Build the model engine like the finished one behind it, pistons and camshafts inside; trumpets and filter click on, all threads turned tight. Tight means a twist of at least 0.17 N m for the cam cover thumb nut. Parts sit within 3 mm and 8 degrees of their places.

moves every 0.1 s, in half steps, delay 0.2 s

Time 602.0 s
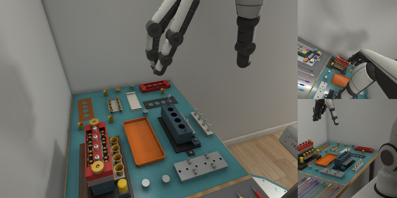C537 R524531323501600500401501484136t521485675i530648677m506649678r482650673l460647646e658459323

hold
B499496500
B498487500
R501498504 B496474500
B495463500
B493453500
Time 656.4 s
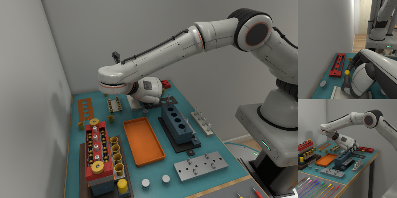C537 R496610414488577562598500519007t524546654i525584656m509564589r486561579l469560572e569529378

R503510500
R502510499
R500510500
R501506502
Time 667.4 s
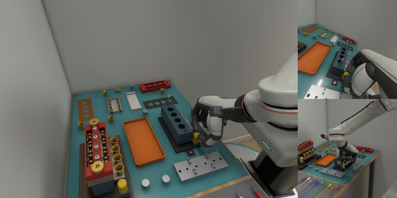C537 R540604344483598500486497599005t525547655i526582657m510563593r486560582l469558575e627491374

R501512502t501514494i502487494m500501498r499500498l500501498
R501516502t502516493i503485492m500501497r499501498
R503520503t502518492i503483491r500501498
R501524502t503519491i504481490
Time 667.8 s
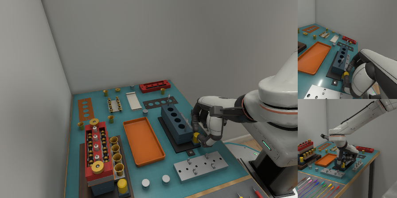C537 R540604344482598500486497599005t524547654i525583657m510564591r486560581l469559574e627491374

R501528502l501500499
R500532503t502520492
R496498501
hold
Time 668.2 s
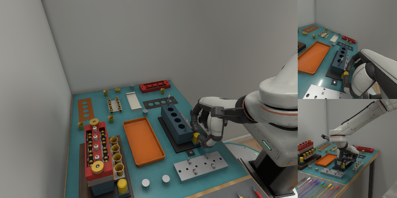C537 R541605345481598500486498599006t526546653i530582655m510564590r486561580l469559573e627491374

hold
hold
hold
hold
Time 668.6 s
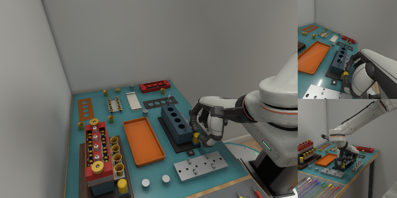C537 R541604344482598500486497599005t525547655i530582657m510564590r486561580l469559572e627491374

R496498501
R496496501
R496496501
hold
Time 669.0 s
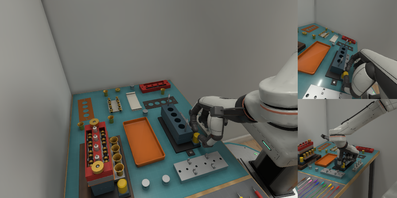C537 R541604344483598500486497599005t525547655i530582657m510564590r486561580l469559572e627491374

hold
R501500502500500500500
hold
hold
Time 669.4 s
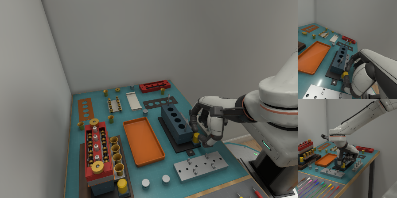C537 R541604344483598500486497599005t524547655i530582657m510564590r486561580l469559572e627491374

hold
R498498501t502512494i498487493
Rt500502499i499498499
R498496501t501499500i501501500
R498496501t501498500i501502500
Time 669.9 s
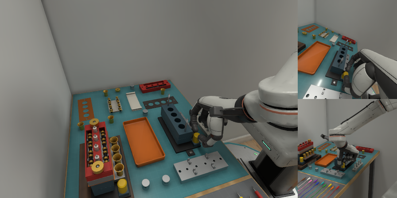C537 R541604344483599500486497599005t523547655i528582657m510564590r486561580l469559572e627491374

Rt501497500i501503500
Rt500495500i499507500m500499505r500499502l500499502
Rt500493500i497509500m500498510r500495505l500499505
Rt500496499m499498510r500497508l501496506
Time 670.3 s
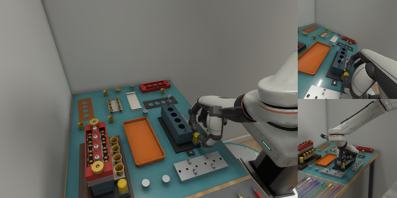C537 R540604344483599500486497599010t524544655i530586657m510563591r486561580l469559573e627491374

Ri497504499m499500508r500499505l501498507
Rt500501500i497501499m499500505r500500503l500500504
Rm500500504r500500503l500501504
hold
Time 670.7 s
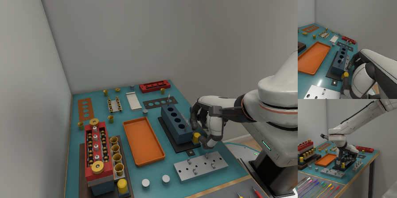C537 R540604344483599500486497599017t524540654i525593657m509562603r486557588l469556581e627491374

Rr500500503
Rr500500503l501499501
R501486502r500500503l501499501
R500456503l501499501
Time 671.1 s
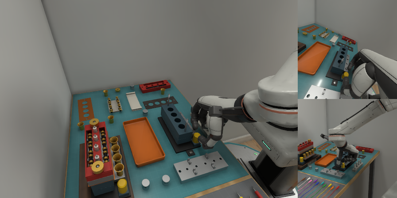C537 R540604344483599500486497599016t524540655i524593656m509561605r486557592l469556584e627491374

R495426504
R485404507
R466398512
R440410521503500500500
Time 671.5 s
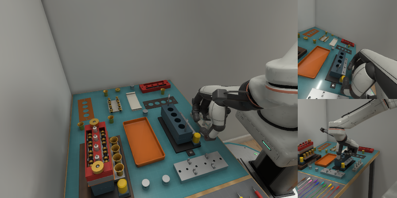C537 R539589345482598500486497599016t524540655i524593656m509561605r486557594l470555585e631490378

R418430529
R401464534
R391490537
R388514537
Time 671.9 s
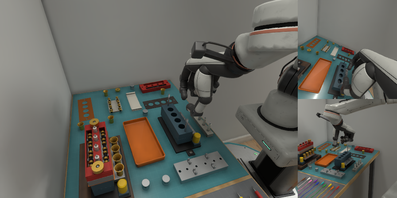C537 R522574350483599501486497599016t524540655i524593656m509561605r486557594l470555585e625491376

R390528539503500503500
R394538538
R399546534
R401554534
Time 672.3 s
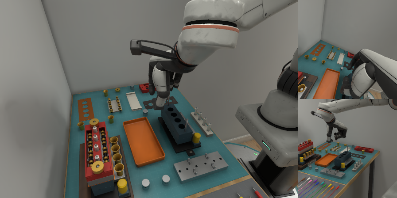C537 R498579358484599502486496599016t524540655i524593656m509561605r486557594l470555585e608497371

R404560534501498504500
R410562532
R419560527501500504500
R434556523
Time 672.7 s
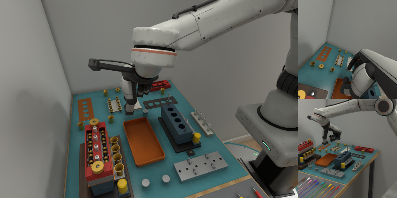C537 R477592365484599502485495599016t524540655i524593656m509561605r486557594l470555585e591507369

R450552518
R465546514
R478534511
R491516505
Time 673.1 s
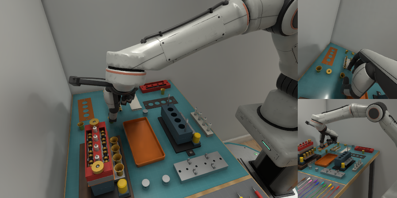C537 R465603369483599503486495599016t524540655i524593656m509561605r486557594l470555585e581517368

R500502503501500502500
hold
R501500502
R503502500
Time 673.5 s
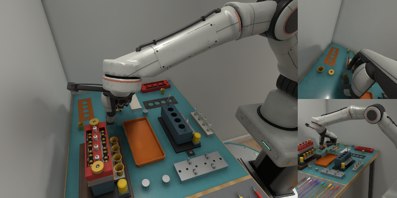C537 R464606369483598503486494599016t524540655i524593656m509561605r486557594l470555585e580518367

R507508502
R509514505
R507520505
R503520503
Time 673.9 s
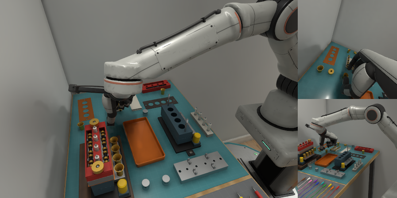C537 R465608370483598503486494599016t524540655i524593656m509561605r486557594l470555585e580518368

R501510502
hold
hold
hold
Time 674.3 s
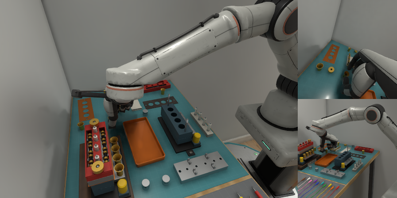C537 R465610370483598503486494599016t524540655i524593656m509561605r486557594l470555585e579518367

Rt500501500i500498500
Rt500505500i500495500
hold
Ri501495500
Rt500502500i501495500
Ri501495500
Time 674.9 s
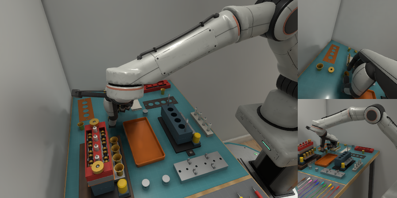C537 R465610370483598503486494599009t524545655i525589657m509561605r486557594l470555585e579518367

Rt500502500i500495500
Rt500503500i500495500
Rt500500499i500499499
Rt501503498i501496498m500500498r500500498l500501498
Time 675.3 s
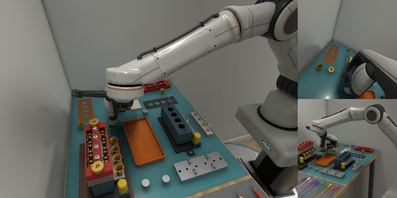C537 R465610370483598503486494599005t524547655i525584657m509561605r486557594l470555585e579518367

Rm500500496r500500496l500501497
R510478500t500504499m500500496l501500496
R523452497i500496499m500500496r499501496l500501497
R546426490498498501500t500505498i500495498m500500496l500501497
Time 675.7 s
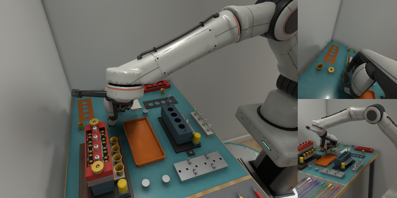C537 R466609370483598503486494599004t525547655i526583657m509562601r486557590l470556581e580517368

R573416485500496500500t501506498i501494497m500500496r500501497l500501497
R590416481500494500500m500501496r500501497l501501497
R598422477500494500500t501507497i502493496m500501497r500501497l501501497
R603426478500494497500i501492496m500501497r500501497l500501497
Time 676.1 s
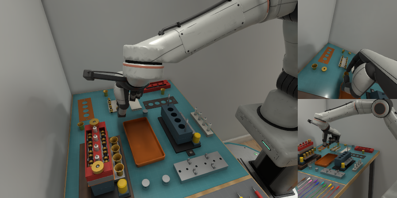C537 R480592366481598502483494598004t524547655i526583657m509562596r486558586l470557578e595504370

R608432477500492497500t501508497i501492496m500501497r500501497
R612442476500492497500t501509496i501491496m500501497r499501497l500500498
R616452475500492497500
R621468474500492497500m500500498r500502498l500501498
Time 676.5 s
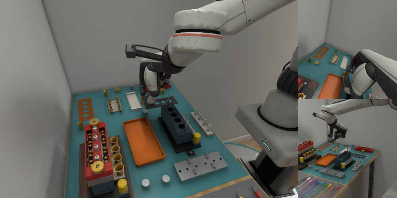C537 R503578361481598501477494597005t524547655i525583657m509564592r486559582l469558574e617493375

R622488472499494496500
R609526475499494496500
R592562479500494497500
R564582486500496497500
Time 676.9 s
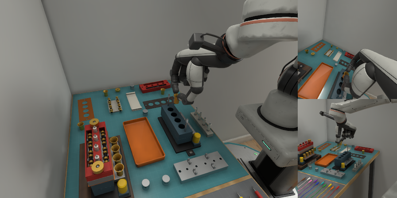C537 R528576354480598500472494596005t524547655i525583657m509564590r486561580l469559573e635489383

R538586492499496496500
R517576496
R507558499
R504536502
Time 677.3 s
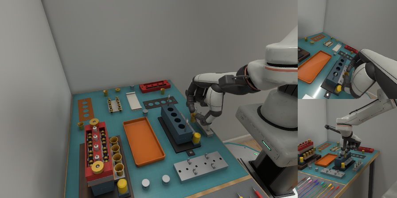C537 R537593352481598500469494595005t524547655i525583657m509564590r486561580l469559573e636489383

hold
Rt501508497i502492496m500501499r499501499
Rt500506498i501494497
Rt500504498i501495497r500500499
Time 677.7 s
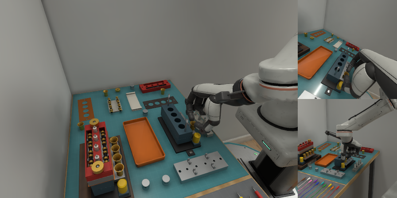C537 R538598352482598500469495595005t524547655i525583657m509564590r486561580l469559573e634489382

Rm500499501r500499500
R498500501r500499501l501499501
R498504501m500499502
R500508503
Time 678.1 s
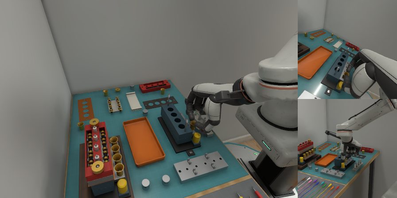C537 R538598352482598500469495595005t524547655i526582657m509564590r486560580l469559573e634489382

R501510502
R501510502
R501510502
R501506502
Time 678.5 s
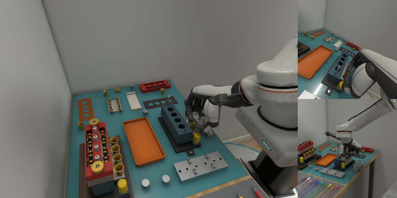C537 R538600352482598500469495595005t524547655i526582657m509563591r486560581l469559573e633489381

R501498502t501506499
Rm500501499
Rt501506498m500501498r500501499l500501499
hold
